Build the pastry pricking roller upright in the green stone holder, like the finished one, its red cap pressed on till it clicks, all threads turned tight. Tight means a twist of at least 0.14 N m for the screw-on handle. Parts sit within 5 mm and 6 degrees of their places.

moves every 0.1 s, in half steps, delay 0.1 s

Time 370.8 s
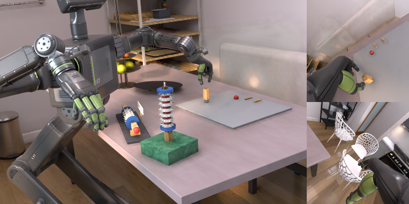C518 R451585486500600500576500436096t515488623i521606624m504606625r487607622l472604602e362566503 L555622701500600500423500436023t516480625i515427626m507457575r490460566l478461560e482568740

L502546496500506500500
L500538498
L500528500500502500500t500493500i500506500
L502516500
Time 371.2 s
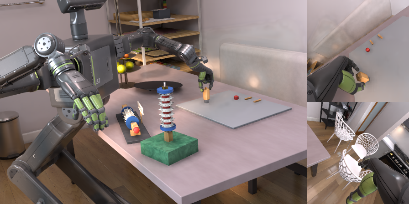C518 R451585487500600500576500435096t515488623i521606624m504606625r487607622l472604602e362566503 L556631700500600500421500439023t516480625i515427626m507457575r490460566l478461560e484568740

Li500506500
Lt500494500i500506500
L500500500i500506500
Lt499495500i500506500
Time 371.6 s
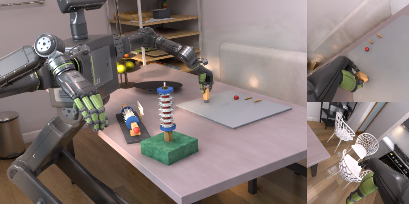C518 R451585486500600500576500435096t515488623i521606624m504606625r487607622l472604602e362566503 L556633700500600500420500439011t516472625i515435626m507457575r490460566l478461560e484568740

Lt500496498i501505498m500500499
Lt501489496i502511496m500500497r500500498l501500498
Lt502483494i503516494r500500497
Lt502482495i502517495m500500497r500500497l501500497
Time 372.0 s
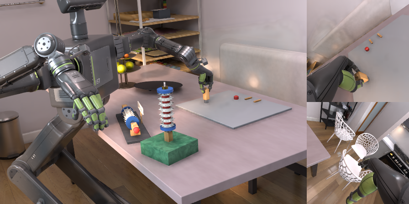C518 R451585487500600500576500435096t515488623i521606624m504606625r487607622l472604602e362566503 L556633700500600500420500439009t515471624i516437625m507457572r490460564l479461558e484568740

Lm500500497r500500497
Lm500500497r500500497l500500498
L502492500i503517494m500500497r500500497l500500498
L500482498m500500497r500500497l500500498
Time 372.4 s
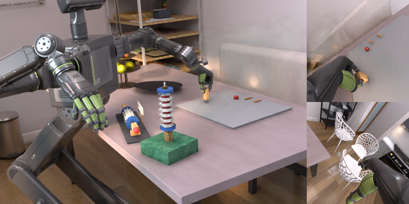C518 R451585486500600500576500435096t515488623i521606624m504606625r487607622l472604602e362566503 L556632700500600500420500439009t515470624i515437626m507456569r490460561l479461555e484568740

L497458490
L493436478i502516494m500500497r500499497l500499498
L483426449
L469430420m500500497l500499498
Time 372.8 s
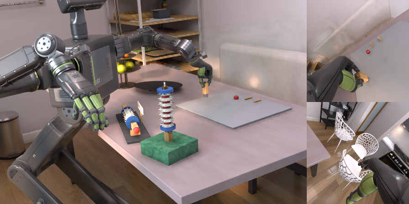C518 R451585487500600500576500435096t515488623i521606624m504606625r487607622l472604602e362566503 L554623697500600500421500439009t515470624i516437625m507456566r490460558l479460553e484568740

L462434401
L462438397500498502500m500499498r499499499l500499499
L460440397e576466443
L461442395e579458431
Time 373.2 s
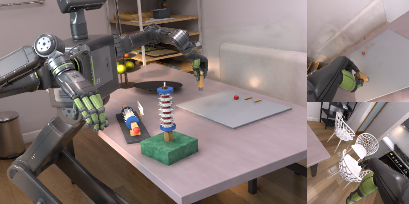C518 R451585486500600500576500435096t515488623i521606624m504606625r487607622l472604602e362566503 L545607674500600500421500439009t515470624i515437625m507456563r490459557l478459552e499562730

L461442395500498500500r500498499e575442421
L461440395e564416410
L460440397e546394403
L460440397500498502500e527380395
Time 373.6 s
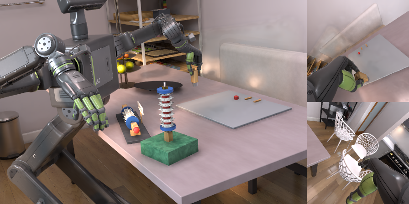C518 R452585486500600500576500435096t515488623i521606624m504606625r487607622l472604602e362566503 L537596654501600500421501438009t515470624i515437625m507455563r490457556l478458551e510552717

L458440397e505374390
L460438399e481372389
L460438401500498502500e459376387
L460440401e451398389
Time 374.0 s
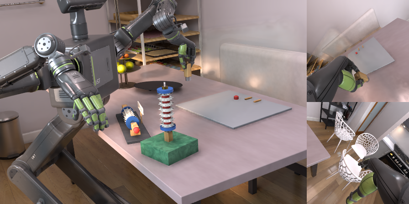C518 R452585486500600500576500436096t515488623i521606624m504606625r487607622l472604602e362566503 L528584632500600500422500437009t515470624i515437625m507455563r490457556l478458551e511525694

L460440399e453424395
L460440399498500500500e452442399
L462440399e456458401
L462442399500498500500
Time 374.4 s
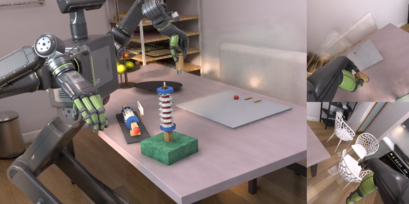C518 R451585486500600500576500435096t515488623i521606624m504606625r487607622l472604602e362566503 L519571610500600500423500437009t515470624i515437625m507455563r490457556l478458551e501507671

L460446399
L458454397
L459468395498500500500e482520399
L460482399e501542398
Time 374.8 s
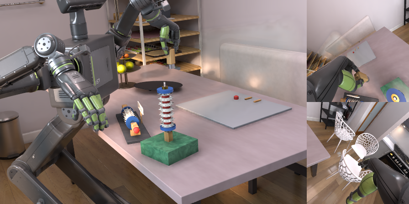C518 R451585486500600500576500435096t515488623i521606624m504606625r487607622l472604602e362566503 L510560588500600501423501436009t515470624i515437625m507455563r490457556l478458551e493504650

L469496418e502544412
L478504440
L486506465
L493502486
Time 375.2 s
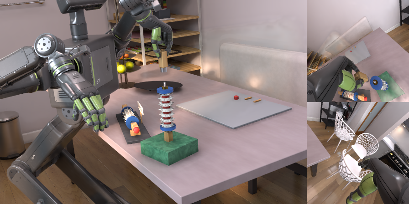C518 R452585486500600500576500436096t515488623i521606624m504606625r487607622l472604602e362566503 L503560571500600501423500436009t515470624i515437625m507455563r490457556l478458551e492511632

hold
hold
hold
hold
